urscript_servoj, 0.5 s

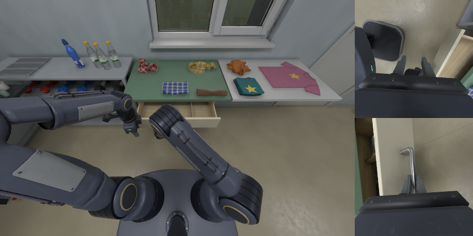R joints -52 84 -21 88 -67 40 24, 503 6 665, 55 -43 -71, -79 -1 -61, 12. L joints -2 10 5 122 -26 54 -57, 352 214 892, 0 0 -100, 99 17 0, 40. Torso joints 435. Base. Head 0 54. Camera 45 2 1439, 58 0 -81, 0 -100 0
servoj([-0.9122, 1.4692, -0.3685, 1.5381, -1.1721, 0.7036, 0.4224]) # right
rq_move(228) # right
servoj([-0.0403, 0.1723, 0.0814, 2.1217, -0.4516, 0.9417, -0.9943]) # left
rq_move(163) # left
set_torso([0.435])
set_base([0.000, 0.000, 0.0000])
set_head([0.0003, 0.9502])

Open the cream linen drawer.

servoj([-0.9480, 1.4500, -0.3492, 1.6046, -1.1614, 0.6966, 0.4555]) # right
rq_move(241) # right
set_base([0.000, 0.000, 0.0001])
